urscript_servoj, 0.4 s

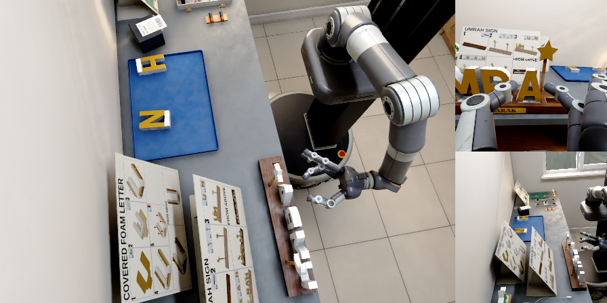R joints -87 63 16 107 144 -136 131, 243 459 116, 100 -4 2, -4 -100 0, 50, tips 0 -38 176, 30 114 166, 0 35 178, -30 122 159. Torso joints 747. Base. Camera 562 663 1125, -6 -35 -94, -99 15 0
servoj([-1.5156, 1.0959, 0.2828, 1.8671, 2.5202, -2.3661, 2.2798])
rq_move(172)
set_thumb([0.000, -0.038, 0.176])
set_index([0.030, 0.114, 0.166])
set_middle([0.000, 0.035, 0.178])
set_ring([-0.030, 0.122, 0.159])
set_torso([0.747])
set_base([0.000, 0.000, 0.0000])

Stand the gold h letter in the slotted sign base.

servoj([-1.5185, 1.0901, 0.2815, 1.8689, 2.5238, -2.3661, 2.2769])
rq_move(187)
set_thumb([0.000, -0.030, 0.176])
set_index([0.030, 0.125, 0.157])
set_middle([0.000, 0.028, 0.178])
set_ring([-0.030, 0.124, 0.157])
set_base([0.000, 0.000, -0.0004])
